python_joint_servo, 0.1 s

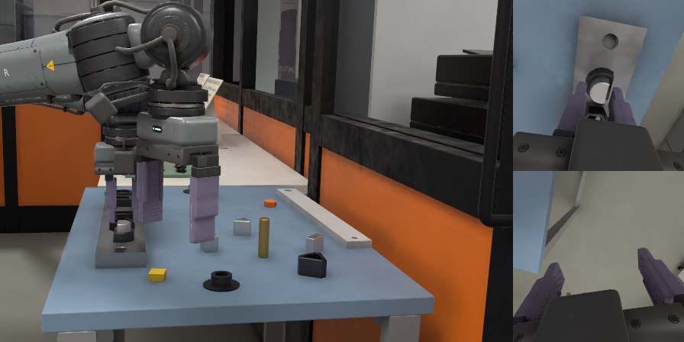R joints -6 -10 32 115 -19 -106 -45, 341 -377 151, 0 0 -100, 50 -86 0, 94. L joints -6 3 -40 99 -27 -94 -24, 280 -11 70, 0 0 -100, -100 1 0, 30. Torso joints 587. Base. Camera 290 -1086 333, 20 97 -17, 98 -19 3
right.servo_j([-0.098, -0.172, 0.551, 2.015, -0.332, -1.857, -0.777])
right.gripper.move(0.094)
left.servo_j([-0.097, 0.046, -0.694, 1.727, -0.467, -1.634, -0.418])
left.gripper.move(0.030)
torso.move(0.587)
base.move(0.000, 0.000, 0.000)

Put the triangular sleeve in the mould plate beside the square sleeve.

right.servo_j([-0.019, -0.094, 0.483, 1.884, -0.308, -1.829, -0.673])
right.gripper.move(0.058)
left.servo_j([-0.132, 0.042, -0.679, 1.847, -0.334, -1.730, -0.553])
